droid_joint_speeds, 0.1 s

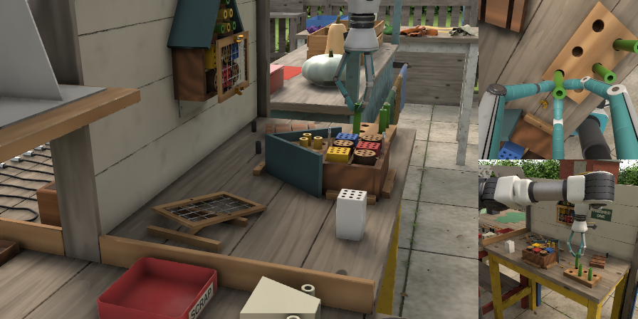R joints 58 106 -74 111 -88 72 27, 302 -517 958, 0 0 -100, -93 36 0, 13, tips 0 -12 198, 12 7 199, -11 6 199. Torso joints 420. Base. Camera 738 821 1310, -9 -94 -34, -99 10 -2

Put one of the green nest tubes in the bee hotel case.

[0.20, -0.29, 0.52, 0.00, 0.06, 0.70, 0.31, 1.00, 0.000, 0.000, 0.000, 0.000, 0.000, 0.000, 0.000, 0.000, 0.000, 0.001, 0.000, 0.000, 0.00]
